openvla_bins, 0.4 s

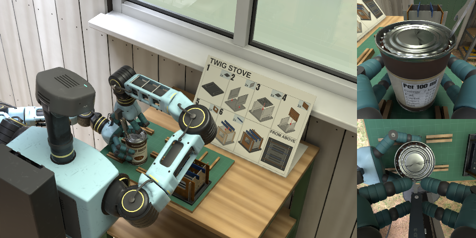R -158 36 1861, 5 71 71, 80 39 -45, 9, tips 19 -12 109, 19 13 109, -19 13 108, -19 -13 108. L -145 100 1946, 84 52 -18, -49 56 -66, 64, tips 19 39 131, 19 -41 131, -19 -42 131, -19 41 131. Base. Camera 1415, 2 -76 -65

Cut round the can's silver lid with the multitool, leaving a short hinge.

128 118 118 128 122 122 21 128 128 128 128 128 128 128 128 128 128 129 128 128 128 129 128 128 128 112 128 130 129 128 126 128 128 126 128 128 130 128 128 128 128
